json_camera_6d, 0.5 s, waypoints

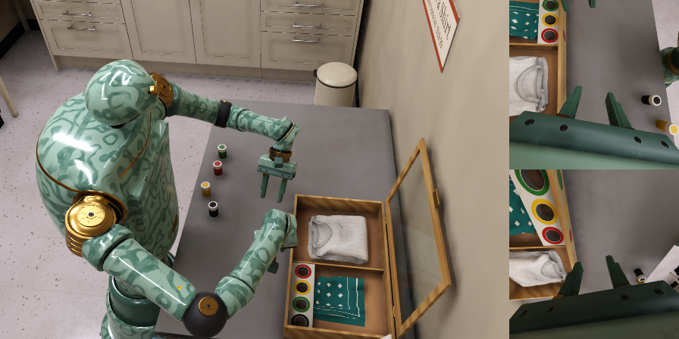R 52 225 1344, -4 41 91, -99 8 -8, 44. L 53 84 1475, -18 95 27, -93 -25 26, 44. Base. Camera 1261, -1 -69 -72
{"right": {"position": [0.052, 0.225, 1.344], "rotation": [0.106, 0.910, -0.401, -0.994, 0.083, -0.075], "gripper": 0.044}, "left": {"position": [0.053, 0.084, 1.475], "rotation": [-0.310, 0.212, -0.927, -0.934, -0.248, 0.256], "gripper": 0.044}, "base": [0.000, 0.000, 0.000]}

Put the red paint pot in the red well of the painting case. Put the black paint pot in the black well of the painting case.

{"right": {"position": [-0.017, 0.161, 1.408], "rotation": [0.240, 0.890, -0.388, -0.967, 0.182, -0.180], "gripper": 0.047}, "left": {"position": [-0.010, 0.021, 1.539], "rotation": [-0.408, 0.170, -0.897, -0.878, -0.342, 0.335], "gripper": 0.048}, "base": [0.000, 0.000, 0.000]}
